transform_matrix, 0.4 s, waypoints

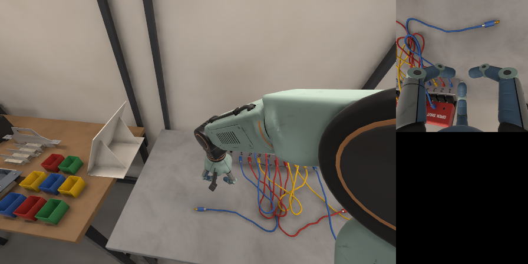R 412 187 1036, 15 -18 -97, 59 80 -6, 28, tips 0 -22 133, 19 11 133, -19 11 132. Base. Camera 53 222 1565, 75 11 -66, 14 -99 0
matrix: -0.792 0.593 0.145 0.412 0.569 0.803 -0.177 0.187 -0.222 -0.057 -0.973 1.036; gripper: 0.028; thumb: 0.000 -0.022 0.133; index: 0.019 0.011 0.133; middle: -0.019 0.011 0.132
base: 0.000 0.000 0.000

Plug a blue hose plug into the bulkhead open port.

matrix: -0.516 0.857 0.012 0.399 0.857 0.516 -0.008 0.194 -0.013 0.007 -1.000 1.023; index: 0.018 0.011 0.132; middle: -0.018 0.011 0.132
